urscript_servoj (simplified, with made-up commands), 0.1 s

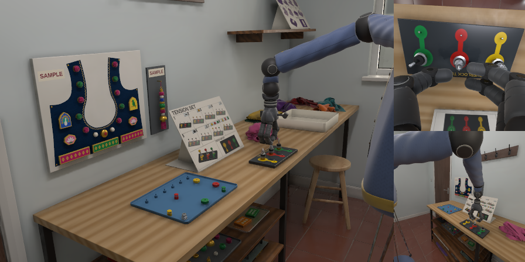R joints 105 60 -125 95 -68 5 31, 736 -549 73, 0 0 -100, -4 100 0, 22, tips 0 -23 159, 15 22 161, -15 21 160. Torso joints 730. Camera 3 915 581, 61 -75 -26, -78 -62 -4
servoj([1.8347, 1.0531, -2.1822, 1.6580, -1.1822, 0.0877, 0.5469])
rq_move(219)
set_thumb([0.000, -0.023, 0.159])
set_index([0.015, 0.022, 0.161])
set_middle([-0.015, 0.021, 0.160])
set_torso([0.730])

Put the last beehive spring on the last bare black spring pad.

servoj([1.8579, 1.0512, -2.1688, 1.6813, -1.2129, 0.0952, 0.5252])
set_index([0.015, 0.023, 0.161])
